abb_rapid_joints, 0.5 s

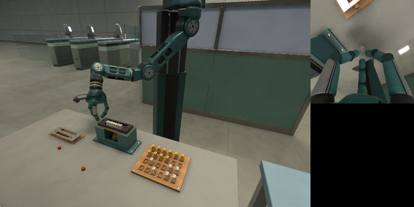R joints 86 41 62 35 -87 110, 176 -540 66, -5 -5 -100, -97 24 3, 18, tips 0 -18 153, 15 9 152, -15 9 152. Torso joints 723. Base. Camera 938 -493 486, -85 30 -43, 33 94 2
MoveAbsJ [85.7,41.1,62.3,34.9,-87.2,110.4], vmax, fine, tool0;
g_MoveTo 18.5;
Set_thumb [0.0,-17.7,152.7];
Set_index [15.0,8.7,152.4];
Set_middle [-15.2,8.8,152.3];
Set_torso [722.9];
Set_base [0.0,0.0,0.0];

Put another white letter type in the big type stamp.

MoveAbsJ [85.4,39.9,60.8,33.2,-81.6,114.1], vmax, fine, tool0;
g_MoveTo 18.9;
Set_index [15.2,9.2,152.5];
Set_middle [-15.6,8.8,152.5];
Set_base [0.2,0.0,0.0];
